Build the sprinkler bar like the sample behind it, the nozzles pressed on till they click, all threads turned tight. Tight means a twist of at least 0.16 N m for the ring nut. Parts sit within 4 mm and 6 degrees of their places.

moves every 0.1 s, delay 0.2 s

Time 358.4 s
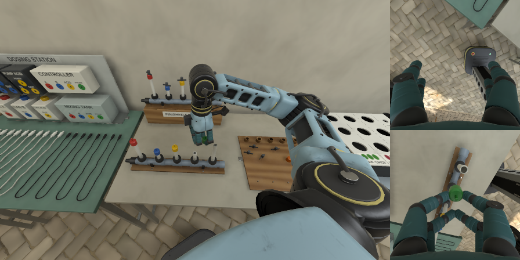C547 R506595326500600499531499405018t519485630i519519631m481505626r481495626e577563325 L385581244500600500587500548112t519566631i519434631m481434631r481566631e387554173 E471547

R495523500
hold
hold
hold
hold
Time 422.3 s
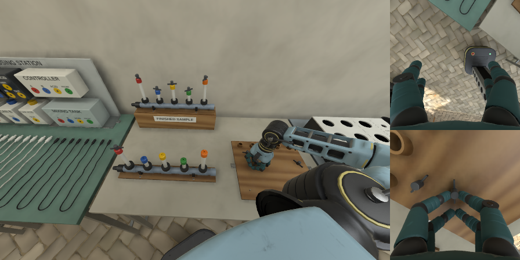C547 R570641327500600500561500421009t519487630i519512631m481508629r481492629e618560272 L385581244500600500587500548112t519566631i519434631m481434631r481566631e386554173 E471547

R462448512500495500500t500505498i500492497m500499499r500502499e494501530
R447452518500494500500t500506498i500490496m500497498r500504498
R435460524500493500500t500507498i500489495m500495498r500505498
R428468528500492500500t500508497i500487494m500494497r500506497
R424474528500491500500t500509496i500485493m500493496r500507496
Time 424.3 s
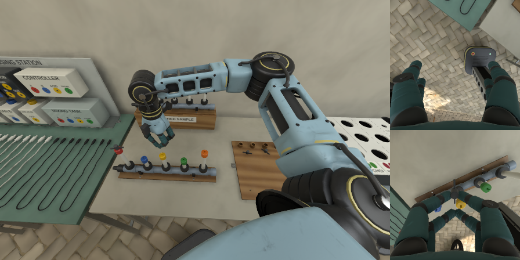C547 R467598325501600500590499456007t519488630i519511630m481506628r481494628e546539329 L385581244500600500587500548112t519566631i519434631m481434631r481566631e387554173 E471547

R461524480
R478525490
R491518497500499502500
R498510499
R500504500t500506498i500489495m500497498r500503498
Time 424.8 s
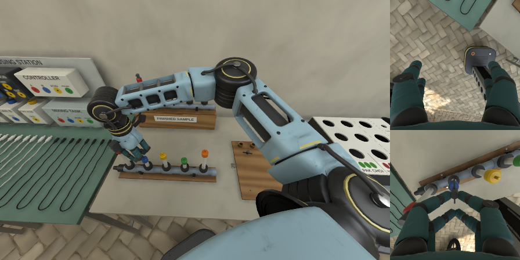C547 R449605315501600500592499461007t519488630i519511630m481506628r481494628e525540325 L386581244500600500587500548112t519566631i519434631m481434631r481566631e387554173 E471547

Rt500503499i500493497m500501500r500499500
hold
hold
hold
hold
R503499500
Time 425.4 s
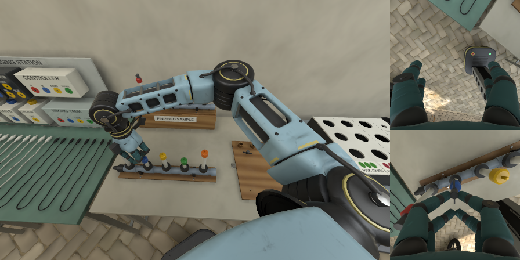C547 R448606315500600500592500462009t519487630i519511630m481508628r481493628e524542325 L386581244500600500587500548112t519566631i519434631m481434631r481566631e387554173 E471547

hold
R503499500
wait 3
R502501499
R501503498
R501505498499500500500
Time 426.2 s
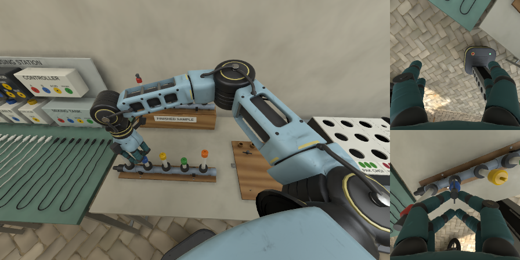C547 R448606315500600500592500462009t519487630i519511630m481508628r481493628e524542325 L386581244500600500587500548112t519566631i519434631m481434631r481566631e387554173 E471547

R501506497
R502507498
R502507499
R502507500
R502507500
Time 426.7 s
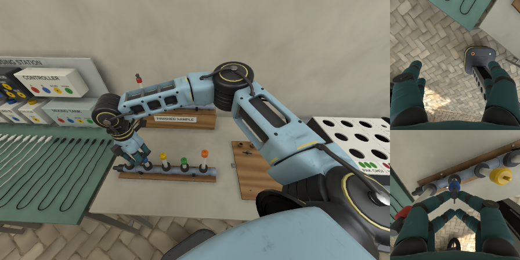C547 R448609315500600499592500462009t519487630i519511630m481508628r481493628e524543325 L386581244500600500587500548112t519566631i519434631m481434631r481566631e387554173 E471547

R501507500
R501507499
R501507499
R501506499
hold
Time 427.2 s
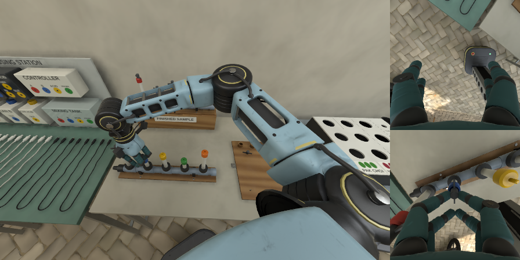C547 R448611315500600499592500462009t519487630i519511630m481508628r481493628e524544325 L386581244500600500587500548112t519566631i519434631m481434631r481566631e387554173 E471547

R502502500
R501499500t500505498i500492497m500498499r500502499
R501499500t500506498i500491497m500497499r500503499
hold
hold
hold
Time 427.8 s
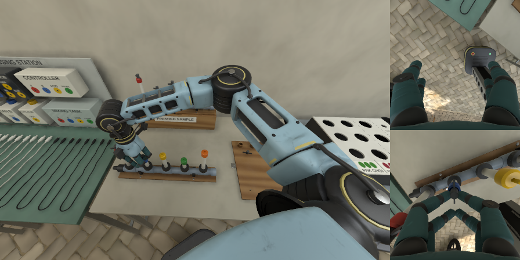C547 R448612315500600499592500462008t519487630i519511630m481507628r481493628e523545325 L385581244500600500587500548112t519566631i519434631m481434631r481566631e387554173 E471547

hold
R502500500t500504499i500493497m500498499
Rt500501500i500498499m500499500r500501500
Rt500499500i500501500m500501500r500499500
Rt500497500i500503500m500503500r500497500
Rt500495500i500505500m500505500r500495500
Rt500493500i500508500m500509501r500491501
Rt500496500m500510502r500490502
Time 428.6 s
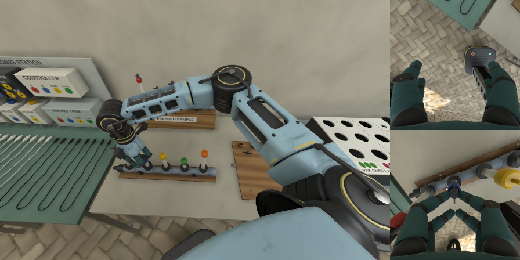C547 R448612315500600499592500462012t519485631i519513631m481508628r481492628e524545325 L386581244500600500587500548112t519566631i519434631m481434631r481566631e387554173 E471547

Rm500508502r500492502
Rr500495502
Rm500503501r500497501
Rr500498501
hold
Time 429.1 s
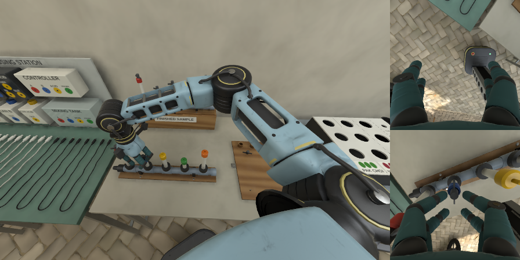C547 R448612315500600499592500462025t519480631i519521631m481519630r481481630e524545325 L386581244500600500587500548112t519566631i519434631m481434631r481566631e387554173 E471547

hold
Rt500499500
hold
hold
R501492499
R503483500
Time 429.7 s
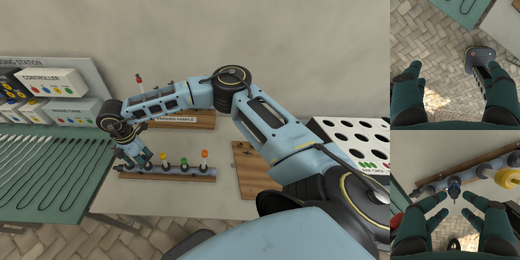C547 R448612315500600499592500462026t519479631i519521631m481520631r481479631e524545325 L386581244500600500587500548112t519566631i519434631m481434631r481566631e387554173 E471547

R510466503500502500500
R521453508500504500500
R539455517500508500500
R556467526500512500500
R568485533500515500500
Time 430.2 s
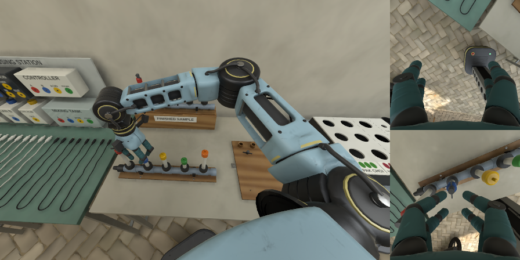C547 R452602316500600499591500459026t519479631i519521631m481520631r481479631e527541326 L386581244500600500587500548112t519566631i519434631m481434631r481566631e387554173 E471547

R574500538500518500500
R575512538500520499500
R576519537500521499500e571509497
R576523534500522499500
R578525531500523499500
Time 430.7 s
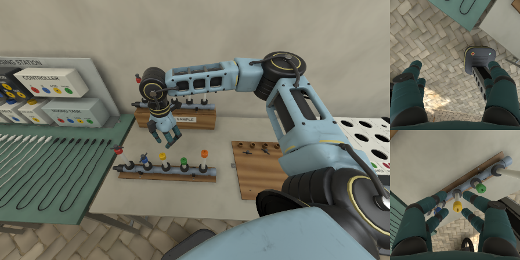C547 R475598328499600500582501443026t519479631i519521631m481520631r481479631e552539330 L385581244500600500588500548112t519566631i519434631m481434631r481566631e387554173 E471547

R579527526500523499500
R581528521500524499500
R582528515500524499500
R583528510500524499500
R583527505500523499500
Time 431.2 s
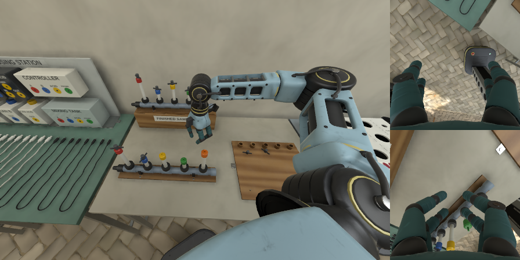C547 R508608341499600500558501419026t519479631i519521631m481520631r481479631e580544324 L385581244500600500587500548112t519566631i519434631m481434631r481566631e386554173 E471547

R583527501500522498500
R583527499500521498500
R582527499500519498500
R577527499500517499500
R569527500500514499500
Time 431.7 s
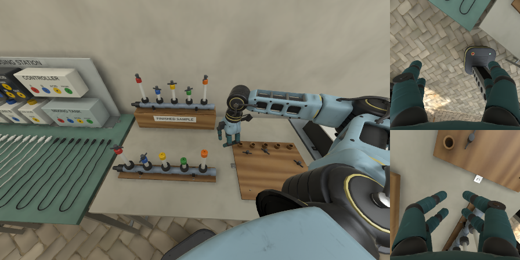C547 R539619343499600500531501405026t519479631i519521631m481520631r481479631e603553306 L385581244500600500587500548112t519566631i519434631m481434631r481566631e386554173 E471547

R553525500500511499500e516509466
R537521500500507499500
R521514501500504499500
hold
hold
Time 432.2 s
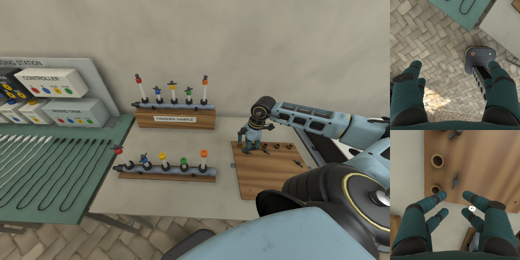C547 R562629344499600500515500401026t519479631i519521631m481520631r481479631e613558290 L385581244500600500587500548112t519566631i519434631m481434631r481566631e386554173 E471547

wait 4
R500500499
R499500499
hold
hold
R500499499
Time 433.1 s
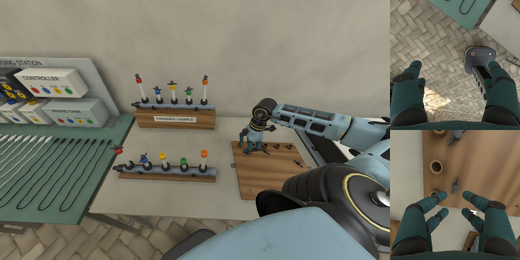C547 R563630344500600500514500401026t519479631i519521631m481520631r481479631e613558289 L385581244500600500587500548112t519566631i519434631m481434631r481566631e386554173 E471547

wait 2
R500506499
R500513499
R500523498
R500528498
R500526498
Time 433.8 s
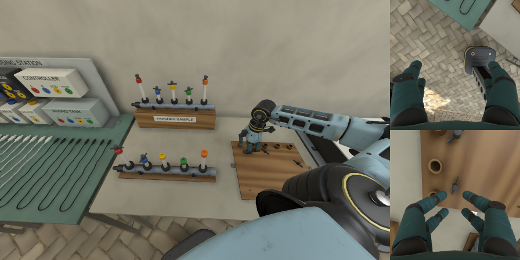C547 R563632344500600500514500401026t519479631i519521631m481520631r481479631e613558289 L385581244500600500587500548112t519566631i519434631m481434631r481566631e386554173 E471547

R501520499
R501512499
hold
R500502499
Rt500505500i500495500m500495500r500505500
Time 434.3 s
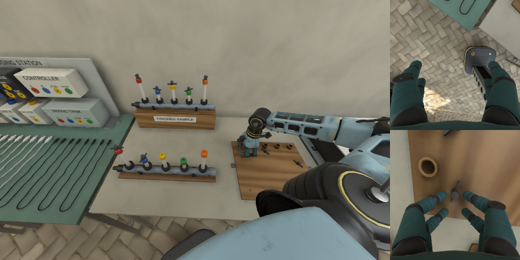C547 R563641344500600500514500401026t519479631i519521631m481520631r481479631e612558292 L385581244500600500587500548112t519566631i519434631m481434631r481566631e386554173 E471547

Rt500510500i500490500
Rr500505500
Rt500504500i500496500m500495500r500505500
Rt500499500i500501500r500505500
Rt500501500i500499500m500499500r500501500
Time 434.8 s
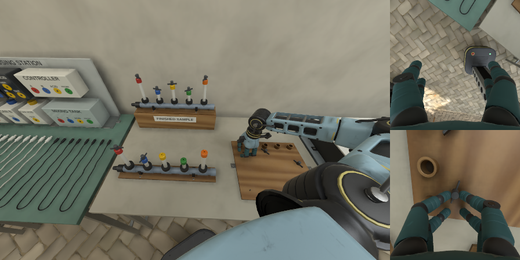C547 R563641344500600500514500401012t519486631i519514631m481516631r481484631e612558292 L385581244500600500587500548112t519566631i519434631m481434631r481566631e386554173 E471547

Rt500505498i500492497m500495497r500506497
Rt500510496i500485494m500488495r500512494
Rt500512495i500481492m500485493r500516492
Rr500511495
hold
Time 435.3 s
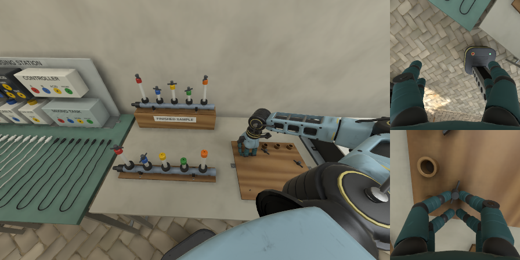C547 R563641344500600500514500401008t519488630i519512631m481507628r481494628e612558292 L385581244500600500587500548112t519566631i519434631m481434631r481566631e386554173 E471547

hold
R500493499
R499484499
R492466499500499500500
R481451499500497500500
R464446499500495500500
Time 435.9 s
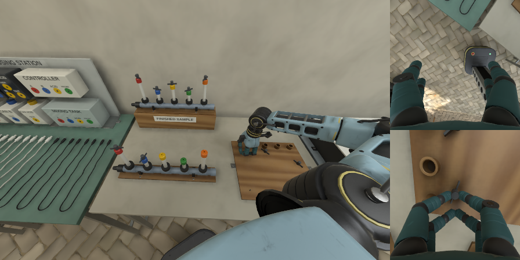C547 R563639344500600500514500401008t519488630i519512631m481506628r481495628e612558292 L385581244500600500587500548112t519566631i519434631m481434631r481566631e386554173 E471547

R447448500500492500500
R434456500500490500500
R426463500500489500500
R422468498500488500500e456480554
R421471494500488500500e450476552
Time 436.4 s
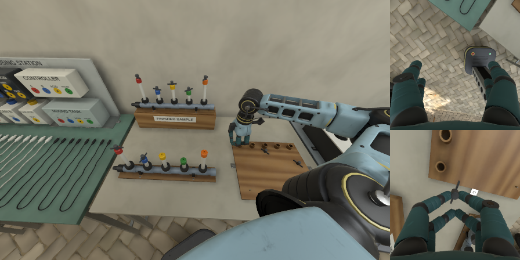C547 R545620344500600501523501403008t519488630i519512631m481506628r481495628e609555298 L385581244500600500587500548112t519566631i519434631m481434631r481566631e386554173 E471547

R421473489500487500500
R423474483500487500500
R424474476500487501500
R426474471499487501500
R428474465499487501500
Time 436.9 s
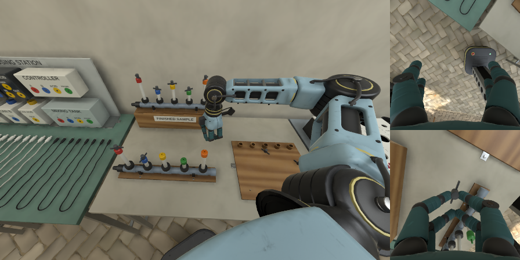C547 R514608341501600501539500408008t519488630i519512631m481506628r481495628e590547318 L385581244500600500587500548112t519566631i519434631m481434631r481566631e386554173 E471547

R429475460499488501500
R430475457500488501500e433480513
R432477456500489501500e431480507
R436483459500490501500
R442492464499492501500
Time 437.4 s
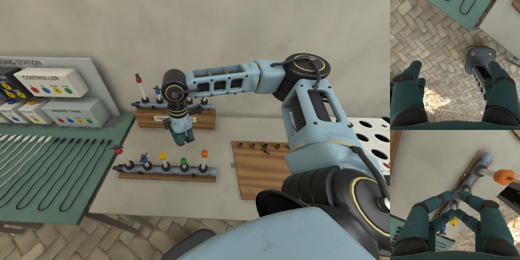C547 R486598327501600500554500416008t519488630i519512631m481506628r481495628e564539328 L385581244500600500587500548112t519566631i519434631m481434631r481566631e387554173 E471547

R457503474
R472511484499497502500
R486512492
hold
hold
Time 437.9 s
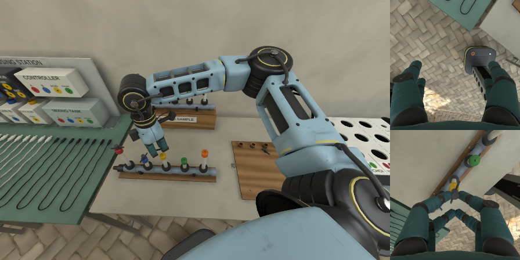C547 R467597316501600500561499421008t519488630i519512631m481506628r481495628e543536329 L386581244500600500587500548112t519566631i519434631m481434631r481566631e387554173 E471547

hold
hold
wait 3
R503499500
hold
hold
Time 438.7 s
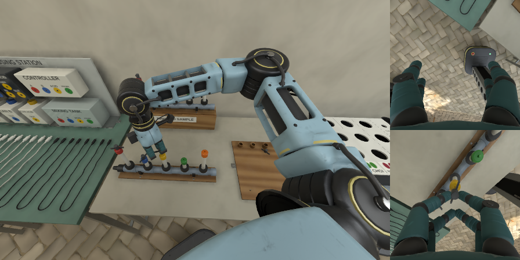C547 R466599316500600500561500421008t519488630i519512631m481506628r481495628e541537329 L385581244500600500587500548112t519566631i519434631m481434631r481566631e387554173 E471547

R502500500
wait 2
R501501500
R501503500
R501505499500500499500
R501507499
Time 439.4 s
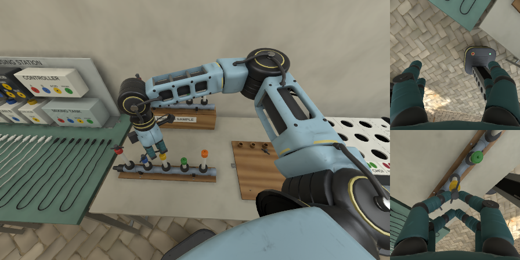C547 R466599316500600500561500421008t519488630i519512631m481506628r481495628e542537329 L385581244500600500587500548112t519566631i519434631m481434631r481566631e387554173 E471547

R501507499
R501507500
R502507500
R502507500
R502508499
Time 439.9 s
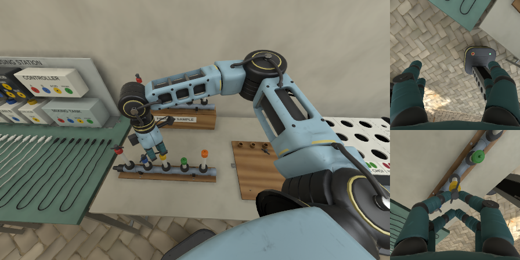C547 R466601316501600500561499421008t519488630i519512631m481506628r481495628e541538329 L385581244500600500587500548112t519566631i519434631m481434631r481566631e387554173 E471547

R502508499
R501508499
R501506500
hold
R502499500
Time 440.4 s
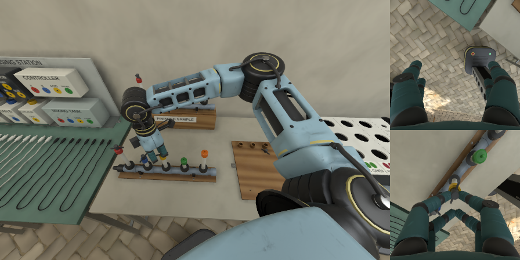C547 R466605316501600500561499421008t519488630i519512631m481506628r481495628e541539329 L385581244500600500588500548112t519566631i519434631m481434631r481566631e387554173 E471547

hold
R501499500
hold
hold
hold
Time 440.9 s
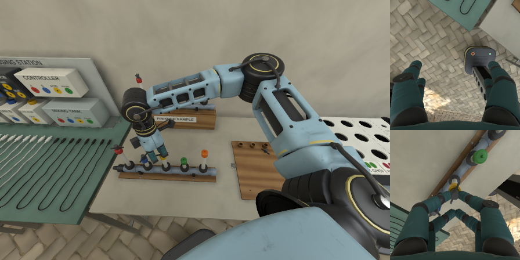C547 R466605316501600500561499421007t519488630i519512631m481506628r481495628e541539329 L385581244500600500587500548112t519566631i519434631m481434631r481566631e387554173 E471547

Rt500507498i500488495m500494498r500506498
Rt500502499i500497499m500499499r500501499
Rt500499500i500502500m500502500r500499500
Rt500497500i500504500m500503500r500496500
Rt500493500i500507500m500507501r500492501
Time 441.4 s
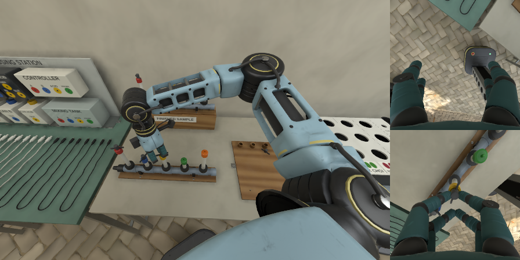C547 R466605316501600500561499421009t519487630i519513631m481507628r481494628e540539329 L385581244500600500587500548112t519566631i519434631m481434631r481566631e387554173 E471547

Rt500492500i500507500m500509502r500490502
Rt500495500i500505500m500509502r500490502
Rm500507502r500493502
Rm500505501r500495501
Rm500503501r500497501
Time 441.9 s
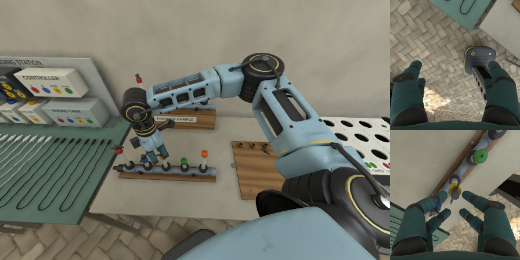C547 R466605316501600500561499421025t519479631i519521631m481517630r481483630e541539329 L385581244500600500587500548112t519566631i519434631m481434631r481566631e387554173 E471547

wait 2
R502493500
R503483500
R510465500500502500500
R522452502500505500500
R542452504500510500500
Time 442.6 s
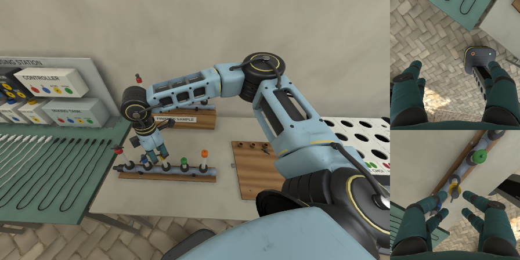C547 R466604316501600500561499421026t519479631i519521631m481521631r481480631e541538329 L385581244500600500587500548112t519566631i519434631m481434631r481566631e387554173 E471547

R562462506500515500500
R576478508500519500500
R584493509500521500500
R586504509499523499500
R587512508499525499500
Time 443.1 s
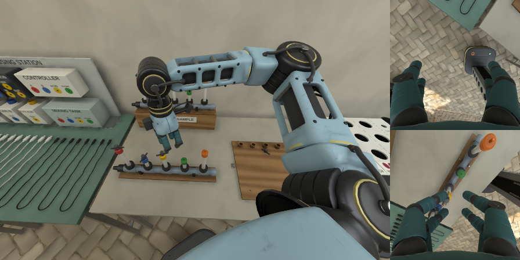C547 R482587318500600500550500413026t519479631i519521631m481521631r481479631e559533328 L385581244500600500587500548112t519566631i519434631m481434631r481566631e387554173 E471547

R586516508499526499500
R586518508500527499500
R586519507500528498500
R586520507500529498500
R586520507500530498500
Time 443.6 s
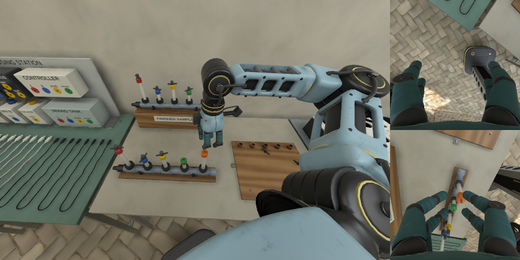C547 R512590321499600500522500402026t519479631i519521631m481521631r481479631e592543316 L385581244500600500587500548112t519566631i519434631m481434631r481566631e386554173 E471547

R585520508500530499500e543540423
R585520507500530499500e532538422
R585521507499530499500e523531424
R585522507499529499500e515512430
R586521507500529498500e510502435
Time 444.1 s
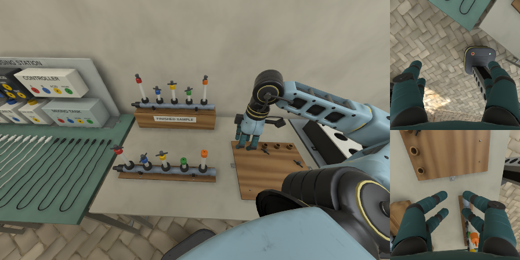C547 R548598326498600500479500402026t519479631i519521631m481521631r481479631e614559288 L385581244500600500587500548112t519566631i519434631m481434631r481566631e386554173 E471547

R587520507500528498500
R588519507500528498500
R587520508500527498500e500501464
R587521508500526498500e499502474
R585526508500524498500e499502483
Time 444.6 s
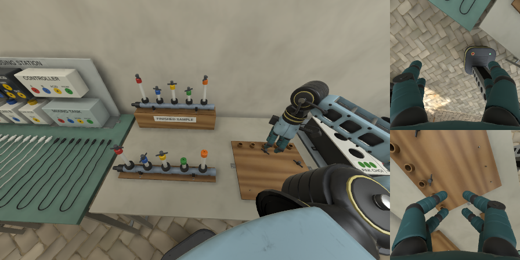C547 R581607329498600500443499418026t519479631i519521631m481521631r481479631e618563263 L385581244500600500587500548112t519566631i519434631m481434631r481566631e386554173 E471547

R581532507500522498500e499503492
R570539505500520498500e499505497
R557543504501517498500
R538541502501511498500
R523534501
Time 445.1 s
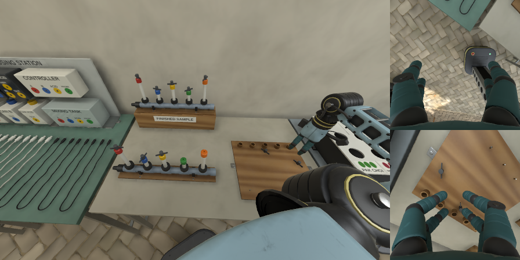C547 R613617333498600499420498440026t519479631i519521631m481521631r481479631e617564257 L385581244500600500587500548112t519566631i519434631m481434631r481566631e386554173 E471547

R511522500
hold
R502504499500501499500
hold
hold
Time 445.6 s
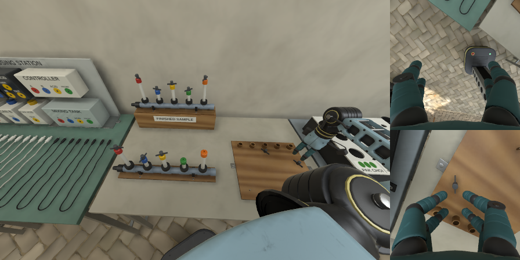C547 R623629334499600500415499448026t519479631i519521631m481521631r481479631e617565258 L385581244500600500587500548112t519566631i519434631m481434631r481566631e386554173 E471547

hold
hold
R499500499
R498500499
hold
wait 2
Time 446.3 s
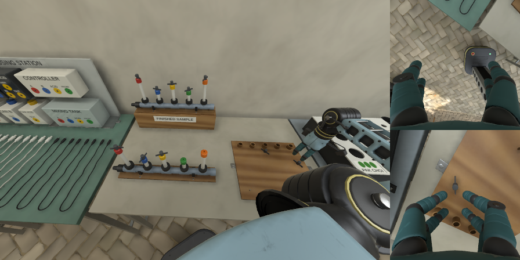C547 R623630333500600500414500449026t519479631i519521631m481521631r481479631e617565258 L385581244500600500587500548112t519566631i519434631m481434631r481566631e386554173 E471547

R500506500
R500513500
R499522499e499506502
R499528499e499507503
R499527499e499507503
R500521499
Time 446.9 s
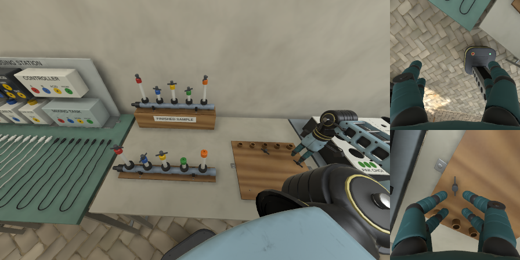C547 R623632333500600500414500449026t519479631i519521631m481521631r481479631e617565259 L385581244500600500588500548112t519566631i519434631m481434631r481566631e386554173 E471547

R500512499
R500506500
hold
Rt500505500i500495500m500495500r500505500
Rt500510500i500490500
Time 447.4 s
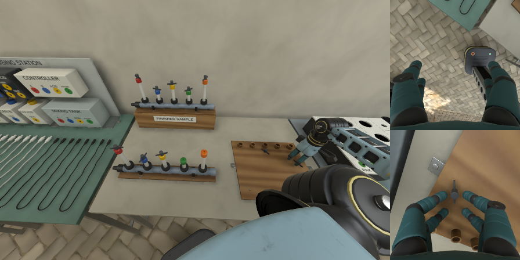C547 R622641333500600500414500449026t519479631i519521631m481521631r481479631e617567260 L385581244500600500587500548112t519566631i519434631m481434631r481566631e386554173 E471547

Rt500506500i500495500m500495500r500505500
Rt500504500i500495500m500495500r500505500
Rt500499500i500499500m500495500r500505500
Rt500502499i500495498m500496498r500504498
Rt500506498i500490496m500492496r500508496
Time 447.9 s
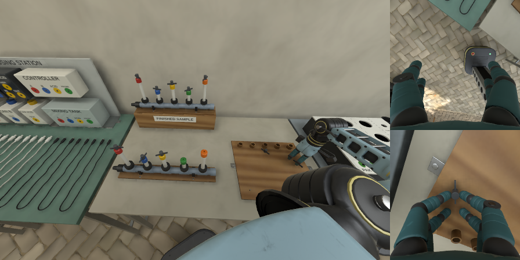C547 R622641333500600500414500449012t519486631i519515631m481516631r481484631e617567260 L385581244500600500587500548112t519566631i519434631m481434631r481566631e386554173 E471547

Rt500505498i500492497m500495497r500505497
Rt500505499
hold
Rm500499500r500501500
Rt500505498
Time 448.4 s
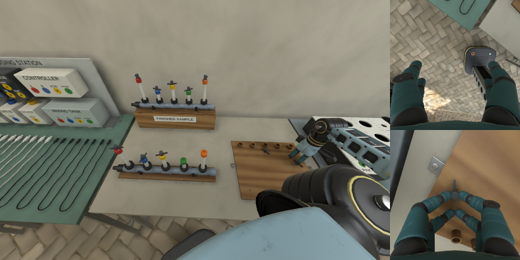C547 R623641333500600500414500449010t519487630i519513630m481508628r481492628e617567260 L385581244500600500587500548112t519566631i519434631m481434631r481566631e386554173 E471547

hold
hold
R500492499
R499482499
R493463498500499500500e500495491
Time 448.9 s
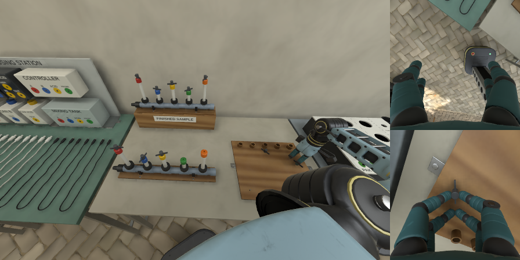C547 R623641333500600500414500449009t519488631i519513631m481507628r481493628e617567260 L385581244500600500587500548112t519566631i519434631m481434631r481566631e386554173 E471547

R484446498500498500500e501492491
R468438496500496500500t500505498i500491497m500498499r500502499e501491491
R453437495500494500500t500507498i500489496m500496499r500504499e501492493
R439443493500492500500t500508497i500487495m500494498r500506498e501494498
R430451492499490500500t500509496i500486494m500493497r500507497e501496507
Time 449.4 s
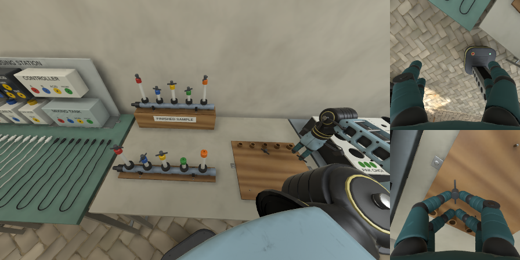C547 R620630333500600500415500448009t519488630i519513631m481507628r481493628e617565257 L385581244500600500587500548112t519566631i519434631m481434631r481566631e386554173 E471547

R424460491499489500500t500510496i500484493m500492496r500508496e501498516
R420465491499489501500t500510496i500483493m500491496r500509496e502496523
R418470491499489501500t500511496e502485533
R416473490499489501500e500484543
R415475489499488501500e496485553
